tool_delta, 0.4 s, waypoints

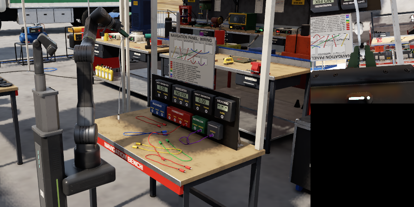R -187 252 2437, 66 59 47, -59 1 81, 12. Base. Camera 878, 0 28 96, 100 0 0

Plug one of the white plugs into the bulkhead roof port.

R495626508499486500488 B500500500
